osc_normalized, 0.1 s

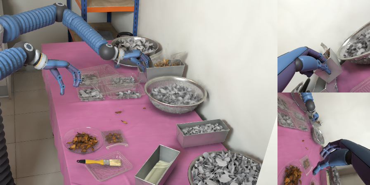R 597 145 244, 39 12 -91, 38 88 28, 49, tips 15 10 144, 23 74 142, 6 74 142, -11 74 138. L 668 735 118, 46 42 -78, -59 -52 -62, 0, tips 14 -34 144, 24 -49 143, 5 -50 142, -9 -36 57. Camera 1407 -884 955, -37 79 -49, 89 46 6

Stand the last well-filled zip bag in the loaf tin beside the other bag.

[0.000, 0.000, 0.000, 0.000, 0.000, 0.000, 0.16, 0.000, 0.000, 0.000, 0.000, 0.000, 0.000, 0.000, 0.000, 0.000, 0.000, 0.000, 0.000, 0.002, 0.000, -0.069, -0.003, -0.002, -0.003, 1.00, 0.000, 0.000, 0.000, 0.000, 0.000, 0.000, 0.000, 0.000, 0.000, 0.000, 0.000, 0.000]
